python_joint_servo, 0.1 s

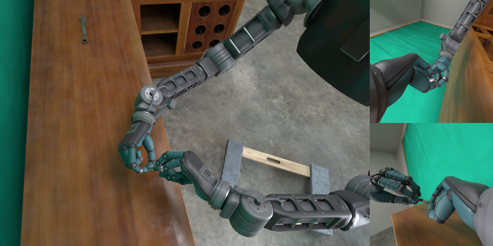R joints 38 13 -14 67 -85 39 153, 735 -96 1055, 26 87 -42, 82 3 58, 0, tips 18 35 106, 20 50 107, 6 45 63, -10 43 56. L joints 57 14 -50 65 -65 39 79, 700 -72 1083, 58 -58 -57, 22 78 -58, 4, tips 15 -36 124, 24 -56 125, 5 -56 125, -10 -43 56. Torso joints 381. Base. Camera 827 66 1629, -40 -33 -85, -78 62 13
right.servo_j([0.661, 0.222, -0.243, 1.169, -1.480, 0.684, 2.666])
right.gripper.move(0.000)
right.move_thumb(0.018, 0.035, 0.106)
right.move_index(0.020, 0.050, 0.107)
right.move_middle(0.006, 0.045, 0.063)
right.move_ring(-0.010, 0.043, 0.056)
left.servo_j([1.003, 0.252, -0.864, 1.129, -1.137, 0.682, 1.373])
left.gripper.move(0.004)
left.move_thumb(0.015, -0.036, 0.124)
left.move_index(0.024, -0.056, 0.125)
left.move_middle(0.005, -0.056, 0.125)
left.move_ring(-0.010, -0.043, 0.056)
torso.move(0.381)
base.move(0.000, 0.000, 0.000)

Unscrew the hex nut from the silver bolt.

right.servo_j([0.663, 0.223, -0.243, 1.169, -1.480, 0.684, 2.668])
right.move_thumb(0.021, 0.053, 0.097)
right.move_index(0.025, 0.030, 0.088)
right.move_middle(0.006, 0.044, 0.063)
left.servo_j([0.920, 0.311, -0.910, 1.297, -1.190, 0.333, 1.760])
left.gripper.move(0.000)
left.move_thumb(0.015, -0.047, 0.121)
left.move_index(0.023, -0.051, 0.123)
left.move_middle(0.005, -0.050, 0.122)
left.move_ring(-0.010, -0.044, 0.056)
torso.move(0.380)
